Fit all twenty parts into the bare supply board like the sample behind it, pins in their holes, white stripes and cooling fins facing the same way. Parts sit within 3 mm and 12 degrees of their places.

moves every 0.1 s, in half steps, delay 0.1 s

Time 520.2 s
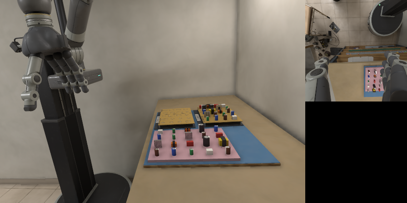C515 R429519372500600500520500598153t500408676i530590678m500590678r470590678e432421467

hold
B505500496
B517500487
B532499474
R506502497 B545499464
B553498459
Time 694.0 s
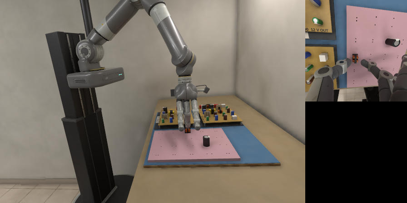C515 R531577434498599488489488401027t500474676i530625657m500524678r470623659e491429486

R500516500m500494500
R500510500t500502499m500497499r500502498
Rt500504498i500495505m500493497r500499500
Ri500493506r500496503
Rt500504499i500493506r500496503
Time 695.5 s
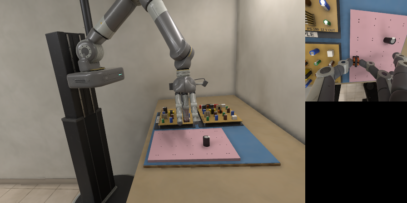C515 R530568439499599488489488401016t500479676i530608669m500518678r470611668e486423491

R485496612r500500499
R484500618
R484500620r500499500
R482500621r500496502
R482500619
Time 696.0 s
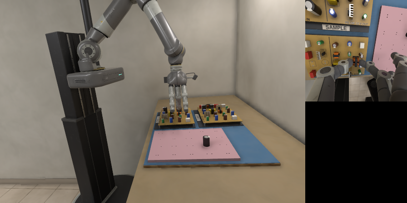C515 R526566469499599488489488401016t500479676i530605671m500518678r470609668e480416510

R484500618
R483502616
R485508604
R488516585
R491532554
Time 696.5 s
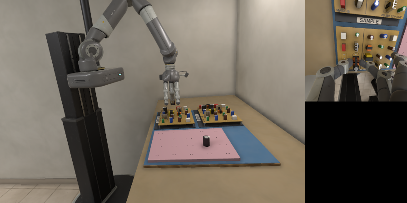C515 R521566501499599488489488401016t500479676i530605671m500518678r470606670e473414529

R496544525
R499536508
R500522502
R500508500
R500502498
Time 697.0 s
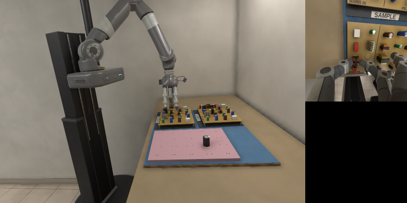C515 R520575509498599488489488401016t500479676i530605671m500518678r470606670e476420534

hold
hold
hold
R500502500502500498500
R498504500504500497500
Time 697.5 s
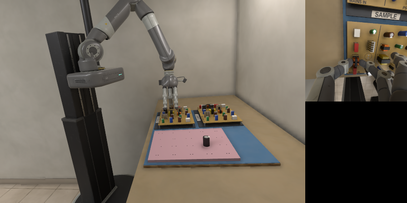C515 R520575509499599488489488401016t500479676i530605671m500518678r470606670e477420534

R498506500
R500508500
R500508500
hold
hold
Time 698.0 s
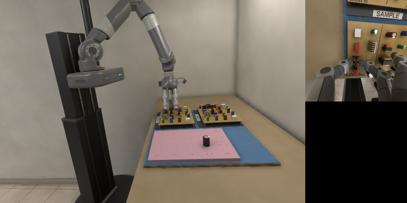C515 R520577509500599490489490401016t500479676i530605671m500518678r470606670e478420532

hold
hold
R500502500
R500504500t500503499m500496499
Rt500501500m500499500
Rt500499500m500501500
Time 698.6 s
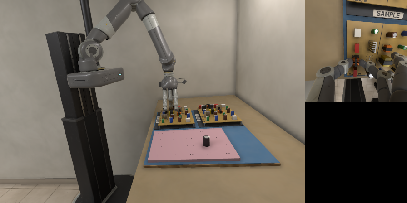C515 R520578509500599490489490401016t500479676i530605671m500518678r470606670e478421532

Rt500498500m500502500
Rt500496500m500503500
hold
Rt500498500i500504498r500503498
Ri500511494m500501500r500511493
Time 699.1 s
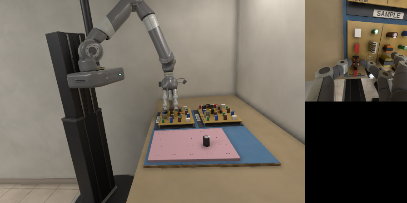C515 R520578509500599490489490401023t500476676i530605671m500522678r470606670e478421532

Ri500512492m500501500r500512492
Ri500512491r500511492
R500498500i500509493r500509493
R500490500i500507494r500507495
R500476498
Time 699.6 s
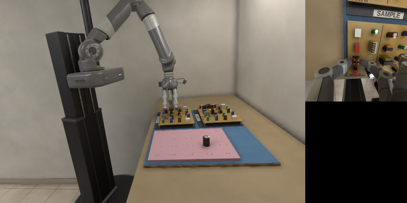C515 R520578509500599490489490401025t500475676i530621660m500523678r470620661e478421532

R501462492500498500500r500502498
R503456481500496500500t500496500m500504500
R509470456500490500500i500501499
R515490424500484502500
R521500399502480502500
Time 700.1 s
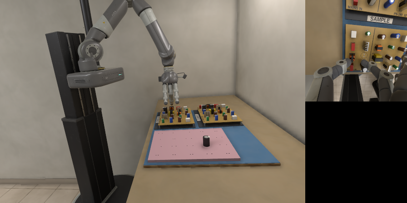C515 R521569504501599490493490401030t500473676i530624657m500525678r470624657e474415528

R525500386502478500500
R524498382502476500500
R522500383500476500500
R524500382500476500500
R526500382500476500500
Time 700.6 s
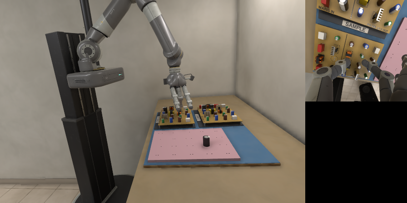C515 R527569474502600491515491401033t500471676i530624657m500527678r470625657e481416506

R524498382500476500500
R524500382502476500500
R526500382502474500500
R524500382500474500500
R524498382500476498500
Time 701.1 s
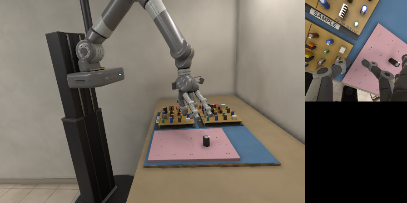C515 R534569441503600493538493408033t500471676i530624657m500527678r470625657e484422482

R525498384500476498500
R523500386500476500500
R522500393500478500500
R518500418500484498500
R511502445500490498500
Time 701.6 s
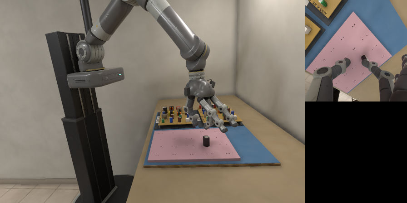C515 R541569410503600495558494419033t500471676i530624657m500527678r470625657e484433461

R506510475498494498500
R503518493
R502518500500500500500
R500512500
R498506498
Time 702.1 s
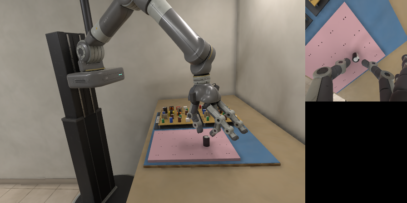C515 R543572402504600495563493422033t500471676i530625657m500527678r470625657e484438456

R498502500
hold
hold
hold
R500506500
R500516500
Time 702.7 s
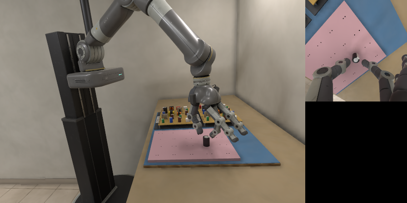C515 R542573402504600495563493422033t500471676i530625657m500527678r470625657e485438455

R500524500
R500526500t500505500m500495500
R500520500m500494500
R500512500t500505500
R500508500t500501499m500498499
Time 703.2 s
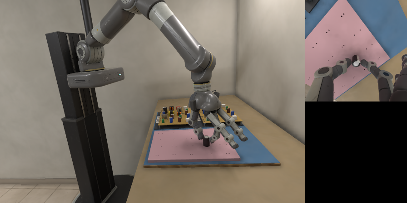C515 R543579402504600495562493422025t500475676i530625657m500522678r470625657e486442454

Rt500504499i500497503m500494498r500496503
Rt500504499i500495505m500493498r500493506
Ri500493506r500493506
Ri500492506m500495499r500493505
Ri500492506r500492506
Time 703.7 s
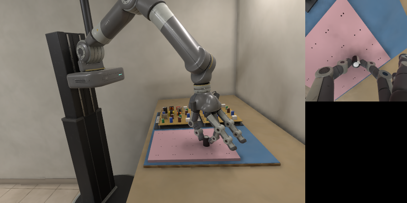C515 R543579402504600495563493422021t500476676i530619662m500520678r470618662e486443454

R500498500i500492506r500492505
R500490500i500492505r500494504
R498474502i500494504r500494504
R497448507i500495503
R495430517
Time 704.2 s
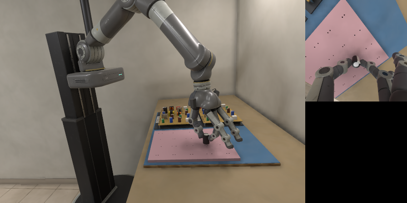C515 R542576403504600495563493422021t500476676i530608670m500520678r470608669e486441455

R490438546
R483462576
R479482601
R475494612
R472500619
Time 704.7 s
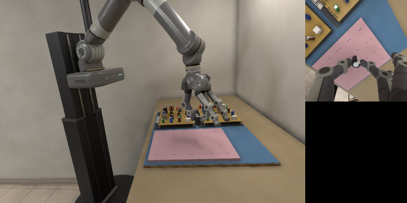C515 R538564421505600495562493422021t500476676i530606671m500520678r470606670e481426466

R472500619
R472500619
R472500619
R472500619
R471500617
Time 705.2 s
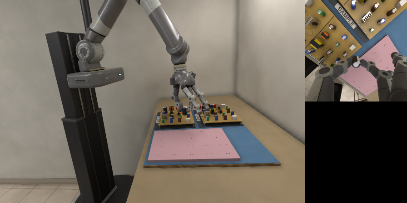C515 R530564454505600494562493422021t500476676i530606671m500520678r470606670e477415483

R471500617
R472500619
R473500614
R476500606
R480506583
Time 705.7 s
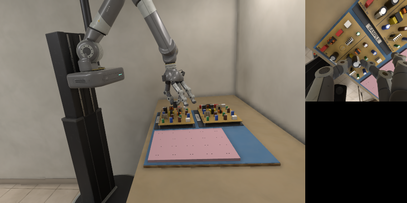C515 R523564486505600494562493422021t500476676i530606671m500520678r470606670e473410502

R485516557
R493532530
R497544509
R500538500
R502522498
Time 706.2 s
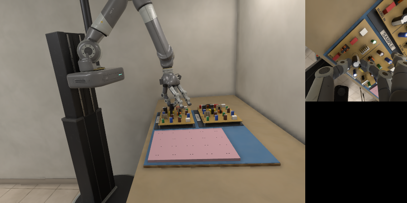C515 R520572496504600495563493422021t500476676i530606671m500520678r470606670e476412510

R500508500
hold
hold
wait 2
R500502500
R500506500
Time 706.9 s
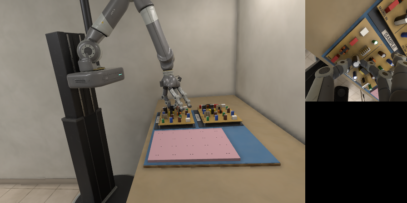C515 R520573496504600495563493422021t500476676i530606671m500520678r470606670e478414509

R500508500
R500508500
hold
hold
hold
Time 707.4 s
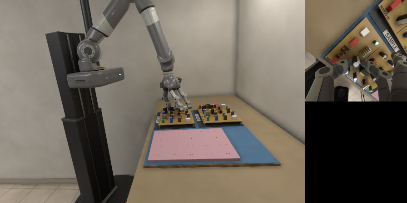C515 R520575496504600495563493422021t500476676i530606671m500520678r470606670e479415509

R500500498
hold
hold
hold
R500504500
R500506500t500503499m500496499
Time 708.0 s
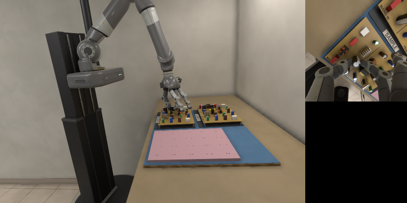C515 R520575496504600495563493422021t500476676i530606671m500520678r470606670e479415509

R500504500t500501500m500499500
R500502500t500499500m500501500
Rt500498500m500502500
Rt500496500m500503500
Rt500496500m500503500
Rt500498500i500505497m500503500r500505497
Rt500499500i500512492r500512492
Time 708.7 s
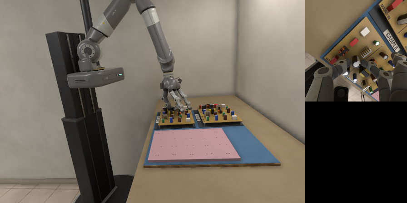C515 R520576496504600495563493422027t500473676i530606671m500523678r470606670e480416509

Ri500514490r500514491
Ri500512491r500512491
R500498500i500508493r500507494
R500488500i500505496r500504496
R500474500r500503498
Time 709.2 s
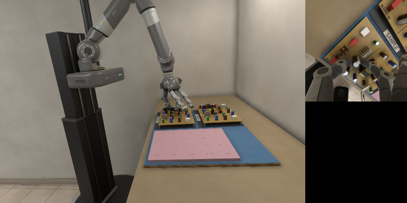C515 R520576496504600495563493422030t500472676i530621660m500525678r470622659e480416509

R500448498
R497422494t500496500m500504500
R490410477502500502500t500490500m500510500
R480410455503500504500i500500499
R471412428505500505500
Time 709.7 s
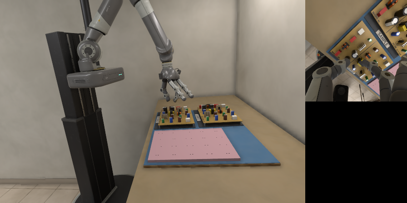C515 R519560494505600496563494422037t500469676i530624657m500529678r470625657e467406508

R467412412505500507500i500501499
R468422422505500505500
R476438443503500506500
R486464468
R498488488500500502500
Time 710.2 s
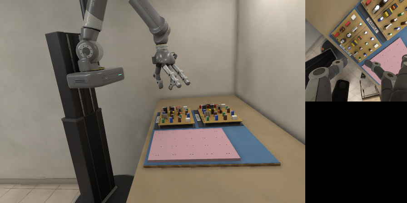C515 R511538476501600500563499422050t500463676i530625657m500535678r470625657e448396498

R501498496
hold
R500500500
hold
hold
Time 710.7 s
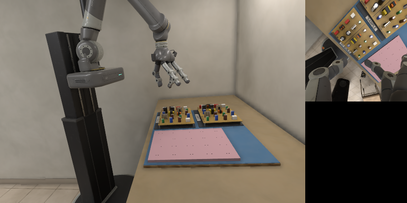C515 R511536474500600500563500422050t500462676i530625657m500535678r470625657e447396498

hold
hold
hold
hold
hold
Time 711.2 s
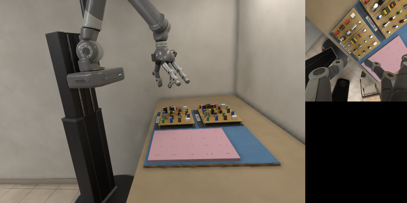C515 R511536474500600500563500422050t500462676i530625657m500535678r470625657e447396498

hold
hold
hold
hold
hold
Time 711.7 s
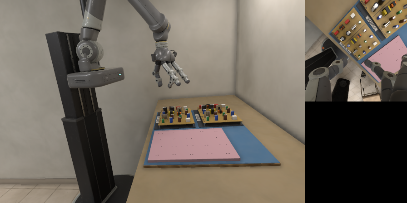C515 R511536474500600500563500422050t500462676i530625657m500535678r470625657e447396498

done
